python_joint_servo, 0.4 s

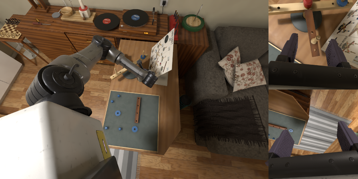R joints 89 46 -81 98 90 -98 52, 546 -252 513, 0 0 -100, 0 -100 0, 94. L joints 36 54 -73 109 22 -111 -40, 396 409 225, 5 73 -68, 100 -7 0, 61. Torso joints 543. Base. Head 66 68. Camera 184 52 907, 16 35 -92, 91 -41 0
right.servo_j([1.554, 0.811, -1.420, 1.710, 1.578, -1.710, 0.900])
right.gripper.move(0.094)
left.servo_j([0.631, 0.949, -1.270, 1.901, 0.392, -1.942, -0.702])
left.gripper.move(0.061)
torso.move(0.543)
base.move(0.000, 0.000, 0.000)
head.move(1.150, 1.181)

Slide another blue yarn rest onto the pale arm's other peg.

left.servo_j([0.632, 0.847, -1.541, 1.978, 0.419, -2.016, -0.362])
head.move(1.149, 1.181)
